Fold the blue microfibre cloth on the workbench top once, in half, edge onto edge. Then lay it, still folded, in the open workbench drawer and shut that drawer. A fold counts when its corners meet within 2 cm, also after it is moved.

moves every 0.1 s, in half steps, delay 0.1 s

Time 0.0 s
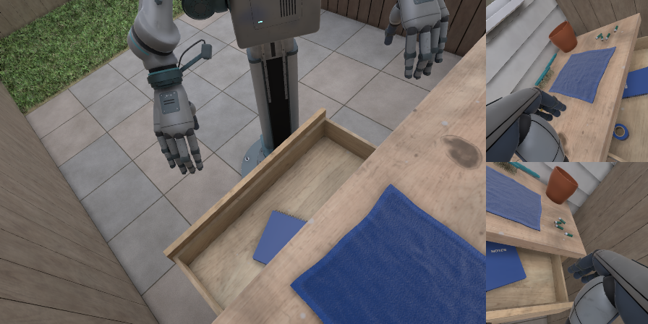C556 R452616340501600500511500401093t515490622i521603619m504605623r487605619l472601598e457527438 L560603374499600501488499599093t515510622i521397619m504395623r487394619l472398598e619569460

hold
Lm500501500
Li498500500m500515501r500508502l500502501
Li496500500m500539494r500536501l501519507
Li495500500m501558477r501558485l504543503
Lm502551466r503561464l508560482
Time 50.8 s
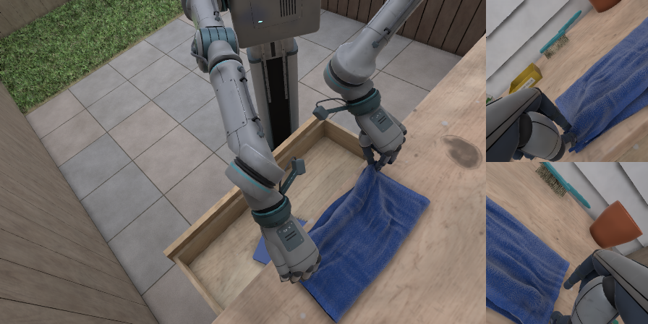C556 R499642283491599494556500417018t515522622i515573623m506536587r492532578l482532570e466594387 L544643337500600499436500576000t516454622i516438622m507464575r492471564l483469556e587564415

L496516506m500501497
L505522496
Re503494501 L511522489
L516520485m501502498
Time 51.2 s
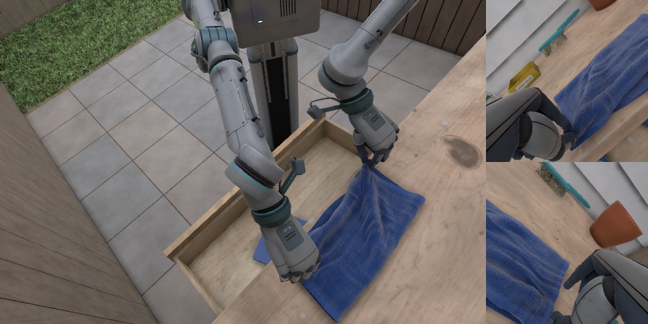C556 R499642283491599494556500417018t515522622i515573623m506536587r492532578l482532570e466594387 L543645339500600500436500576000t516454622i516438622m506464574r492471564l483469556e587565414

L516518485
L514514486
L511512489m500501497
Re503494501
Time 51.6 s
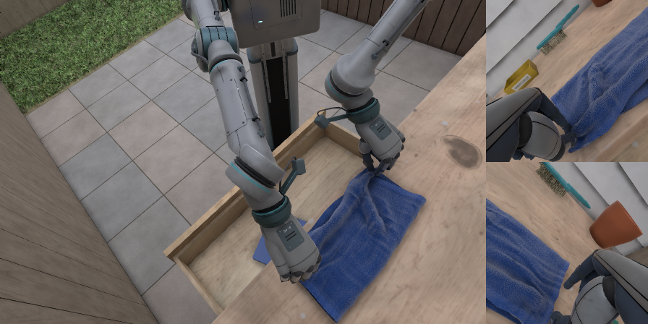C556 R499642283491599494556500417018t515522622i515573623m506536587r492532578l482532570e466594387 L546649336500600500436500576000t516454622i516438622m507465574r492471564l483469556e587568413

hold
L500500500500502500500
L500500500
hold
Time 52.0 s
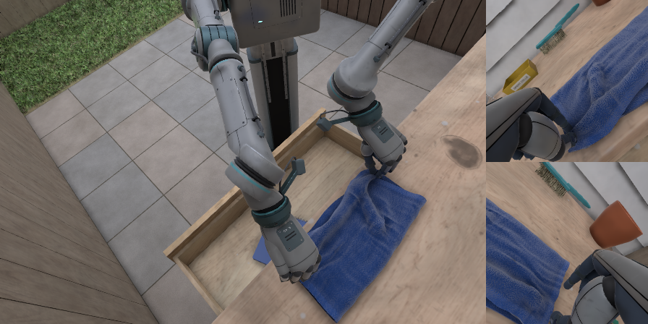C556 R499642283491599494556500417018t515522622i515573623m506536587r492532578l482532570e466593387 L547650335500600500436500577000t516454622i516438622m506465573r492471564l483469556e587568413

hold
L500504500499500498500
L500510500497500497500t502479489m501501499
L498510501497500497500t501489494i502513497m500501501r499500502l501500503
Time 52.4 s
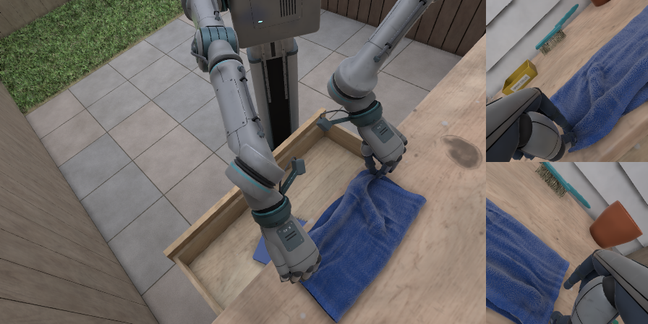C556 R499642283491599494556500417018t515522622i515573623m506536587r492532578l482532570e466594387 L547650335500600500436501577000t516454622i516438622m506465573r492471564l483469556e587568413

L500508500497500497500t499511499i500498500m500500507r499500503l500500505
Lt499525501i499487501m500501510r499499509l499499512
L503502497t499527501i499484501m500500509l500499508
Re503494501 L504502494t499526500m500498507l500499505
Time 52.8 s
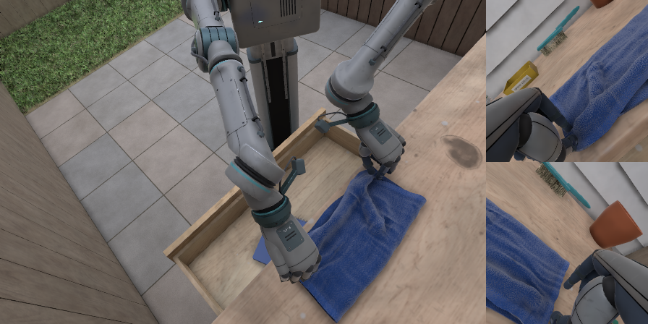C556 R499642283491599494556500417018t515522622i515573623m506536587r492532578l482532570e466594387 L547652335502600497436504577000t515462621i515435623m506466579r492471569l482469561e587568412

L506500493t500518498i500493499m500499503r500499503l500499502
L505500496t500512498i500498499m500499503r500499503l500499502
L505500496t500505499m500499502r500499503l500499502
L504500494t500498501i500499500m500499500l500500503e504508500
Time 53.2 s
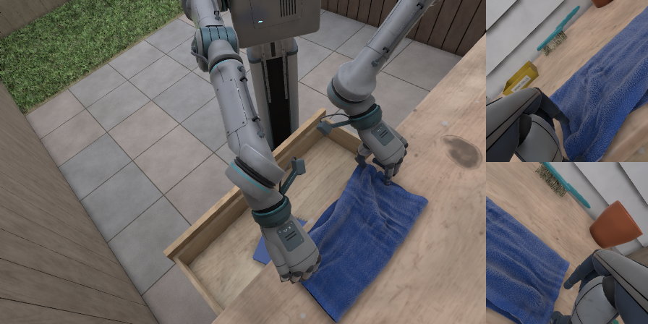C556 R499642283491599494556500417018t515522622i515573623m506536587r492532578l482532570e466593387 L548652334502600497436504577030t515489621i515422623m506465586r491469575l482468567e587569412

Re503494501 L504500494497500499500t501482499i501511499m500501497r500501497l501501500
L505500496t502474497i503521498m500502496r500501496l501501497
L505500496t502476495i503521496m500502496r500501496l502500496
L504502494t501485496i502514497m500502496r500501496l502500496
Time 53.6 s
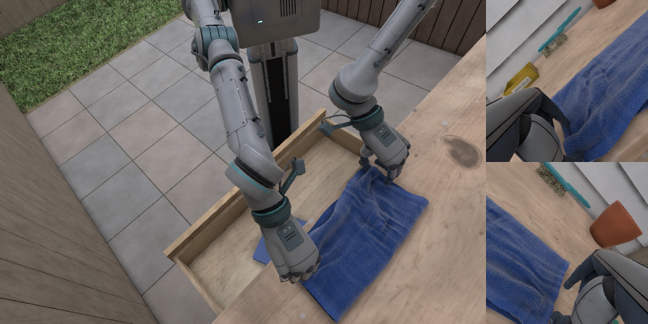C556 R499643283491599494556500417018t515522622i515573623m506536587r492532578l482532570e466593387 L549652333503600496436505577012t516476620i516432622m507465584r491470575l482469567e587570412

L504502494t500494499i500505499m500502496r500501496l501500496
L505500496t499501502i499498501m500501496r500501496l501501496
L507498495t499503502i499496501m500501496r500501496l500501496
Re503494501 L506500493t499504502i499495501m500501496r500501496l500500497
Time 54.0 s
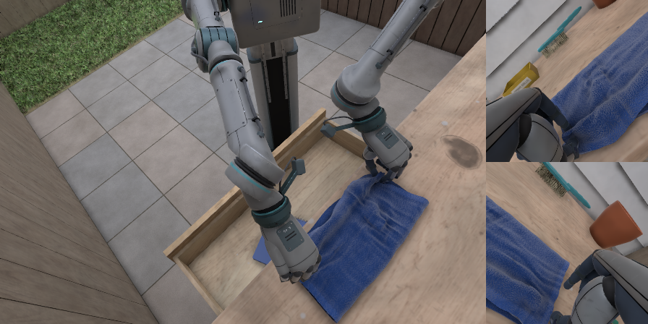C556 R499643283491599494556500417018t515522622i515573623m506536587r492532578l482532570e466594387 L550652332503600496436505577000t517464618i517443621m507467579r492471571l483469561e587570412

L504500494t499504502m500501496r500500496l500500499
Lt499504501i499496501m500499498r500499498l500500502
Lt500503501i499496501m500499502r500499501l500500504
Lt500503501i499496501m500498504r500499503l500500506
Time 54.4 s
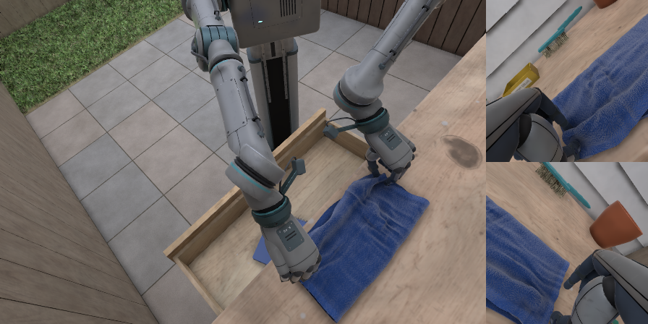C556 R499643283491599494556500417018t515522622i515573623m506536587r492532578l482532570e466593387 L551652331503600496436505577000t516468620i516439622m507468575r492471567l483469559e587570412

Lm500499505r500499504l500499506
Lt500502501m500499505r500499503l500499505
Lm500499504r500500502l500499504
Li500499500m500499503r499500502
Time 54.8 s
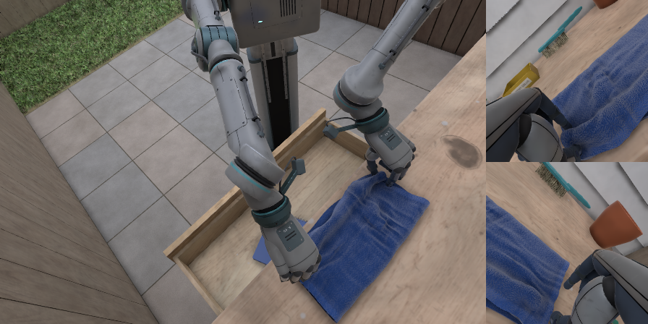C556 R499642283491599494556500417018t515522622i515573623m506536587r492532578l482532570e466593387 L551652331503600496436505577006t515471621i516435623m507466580r492470573l483469565e587570412

Lt500503500i500496500m500499503l500499502
Lt500508500i500490500m500499504r500499503l500499502
Lt500511500i500488500m500499503r500499503l500499502
Lm500499503l500499502
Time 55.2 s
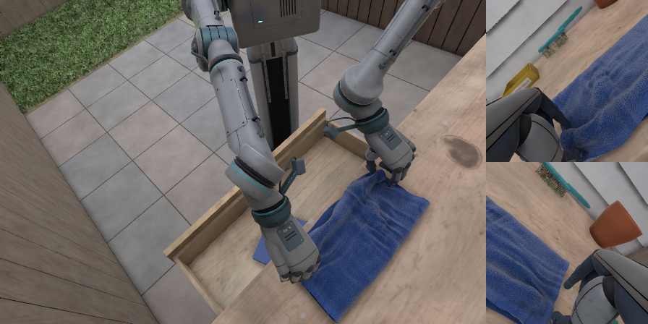C556 R499642283491599494556500417018t515522622i515573623m506536587r492532578l482532570e466593387 L551652331503600496436505577014t515476622i516429623m507465585r492469576l482468568e587570412

Ll500500503
hold
Ll500500501
Ll500500501
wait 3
L498500501496500495500
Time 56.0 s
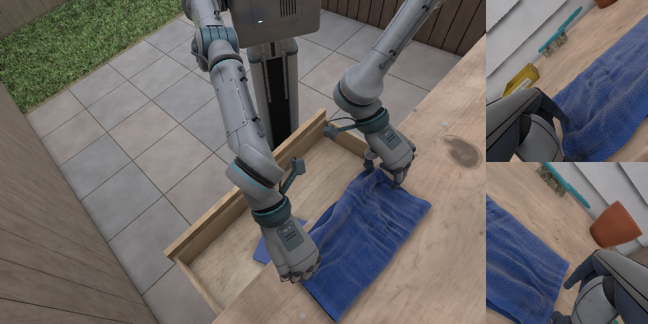C556 R499643283491599494556500417018t515522622i515573623m506536587r492532578l482532570e466593387 L551652331503600496436505577025t515483622i516422622m507464587r491469578l482468570e587570412

L498496501491500493500
L497494499491508493500
L500496494494514496500
Re503494501 L503498490499518498500
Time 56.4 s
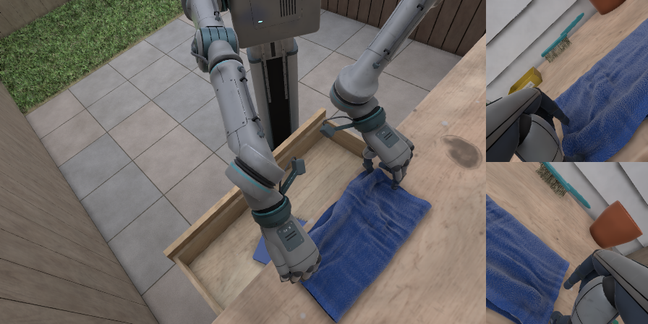C556 R499642283491599494556500417018t515522622i515573623m506536587r492532578l482532570e466594387 L550651331507599491438511578025t515483622i516422622m507464587r491469578l482468571e587569412

L505498490500520500500
L506498487500520500500
L505500490500516500500
L505502492505510502500
